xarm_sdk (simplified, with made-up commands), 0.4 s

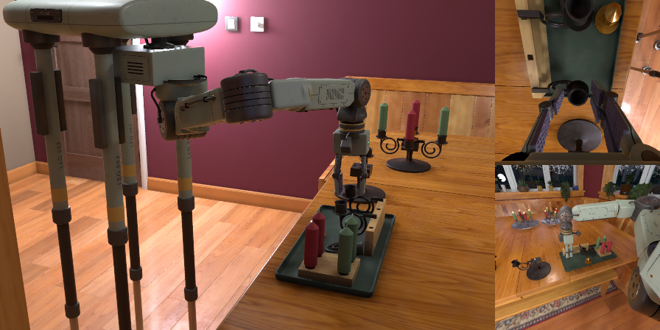R 617 196 869, 4 1 -100, -97 -22 -4, 46. Base. Camera 1090 -987 1324, -53 79 -30, 83 56 0
arm.set_servo_cartesian([617.4, 196.5, 868.6, -177.6, 0.1, -77.3])
arm.set_gripper_position(327)
base.move(0.0, 0.0, 0.0)

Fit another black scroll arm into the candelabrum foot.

arm.set_servo_cartesian([617.1, 196.7, 866.2, -177.4, -0.4, -77.3])
arm.set_gripper_position(101)
base.move(-0.1, -0.2, 0.0)
